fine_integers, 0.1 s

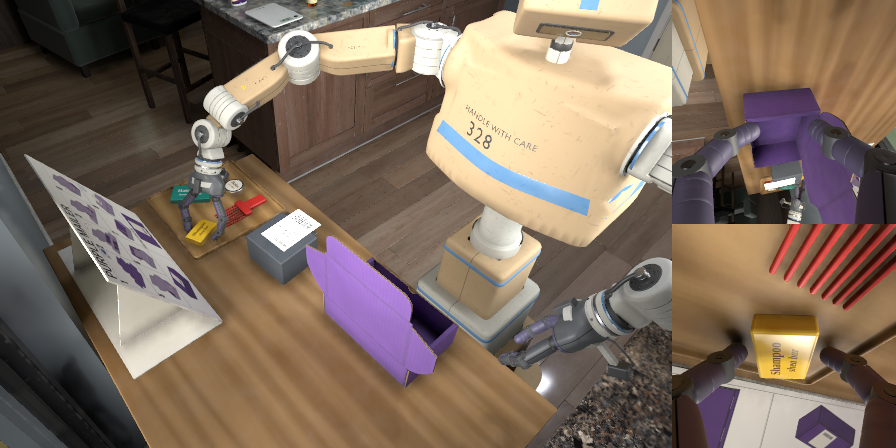R 585 -447 20, 42 21 -88, -44 90 0, 60, tips 0 -39 146, 0 38 146. L 387 253 175, 23 -45 -86, 97 14 19, 40, tips 0 28 146, 0 -28 147. Base. Camera 851 359 830, -46 -54 -71, -76 65 1
58460,-44722,1966,-6000,25920,1559,6015,0,-3871,14587,0,3804,14629,38683,25260,17493,17739,19449,-2538,3984,0,2844,14604,0,-2800,14672,0,0,0

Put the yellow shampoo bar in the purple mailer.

58451,-44706,1839,-6006,25931,1526,5020,0,-3378,14588,0,3295,14638,38699,25262,17486,17742,19444,-2529,3981,0,2856,14641,0,-2829,14678,23,4,1
